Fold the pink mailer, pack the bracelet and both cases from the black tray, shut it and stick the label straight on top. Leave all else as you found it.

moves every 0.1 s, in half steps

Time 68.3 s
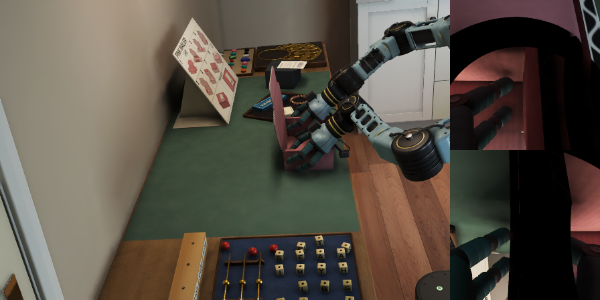C528 R533704660423563506492500400027t518478630i519521630m481522631r481478630e628658710 L528703609422563506491500400027t518524630i519480630m481478631r481522630e588664531

R494502503500502497500t500498501 L494502497500500497500i500496501m500498500
R492488503499502482500 L492488497499500482500
R492476503498500465500 L492474497497500463500
R494464500497500449500m500501500 L499464499497500449500t500501500
R503462497495500439500i500501500 L504462499495500439500
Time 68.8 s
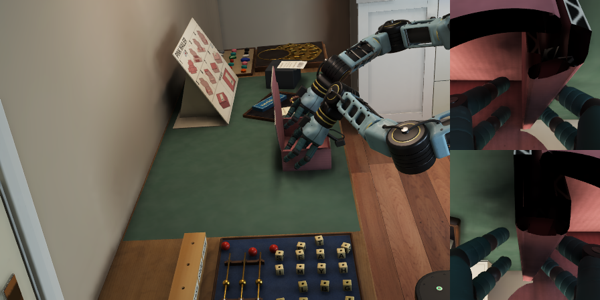C528 R531701661437577506491500400031t518476631i519523631m481524631r481476631e623655708 L526701608437577505492499400031t518524631i519477631m481476631r481524631e587661533

R504460496494500432500 L507462499495500434500
R513454499493500425500 L513456496495500425500
R518444504493498422500 L520448489495500422500
R520450520493498431500 L518450473497500432500
R516462532494498446500 L511464460497500449500
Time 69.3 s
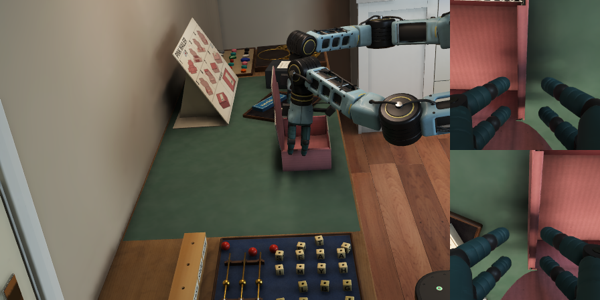C528 R535691663490600500492500400032t518476631i519524631m481524631r481476631e609648698 L530691606490600501491500400032t518524631i519477631m481476631r481524631e585650546

R510484530497500469500 L504486465498500470500
R504500516500500486500 L501502479
R503512503 L503512492499500496500
R503516500 L503518497
R501518499 L503520497
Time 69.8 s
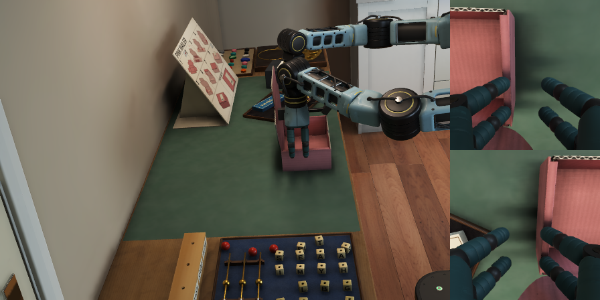C528 R536691666500600499492499400032t518476631i519524631m481524631r481476631e606646695 L530691602500600500491500400032t518524631i519477631m481476631r481524631e585648549

R503520500 L501520499
R501526499i500500501m500500501 L500522497i500499501
R501528501i500501501 L500526497
R501528501i500502502 L500526497i500498502
Rm500502502 Lm500499501
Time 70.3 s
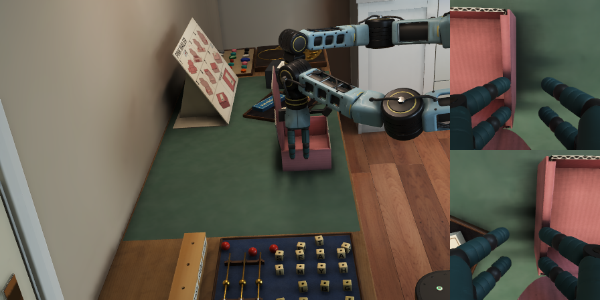C528 R536692665499600498492498400030t518476631i519522630m481522630r481476631e606647695 L531692602499600502492502400031t518524631i519477630m481477630r481524631e585648549

Li500498502m500499501
Ri500504503m500503503 Li500497502
Lm500498502
Rm500504503 Li500497503
Ri500505503
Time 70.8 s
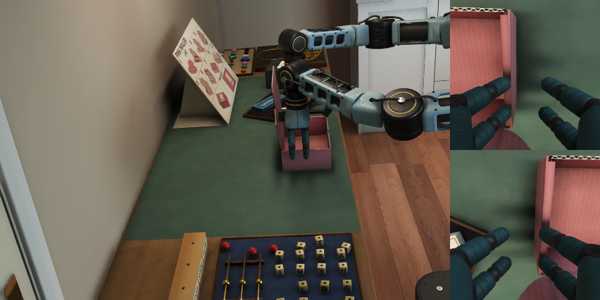C528 R536692665499600497492497400030t518476631i519522630m481523631r481476631e606647694 L531692602500600502491502400031t518524631i519477630m481477631r481524631e585648549

L500522497i500496503
R501516501t500489500i500517502m500516502r500489500 L501510493494504500500
R503496503506502497500t500486500i500523501m500522501r500486500e497488500 L503484486496508501500
R506476500506514497500i500525501m500524500 L508458463499522501500
R513462496504536499500i500516500m500523500 L518440425504546504500m500499501e491494401
R523454491503560500500i500500499m500504499 L531432384507570507500i500501499m500501499
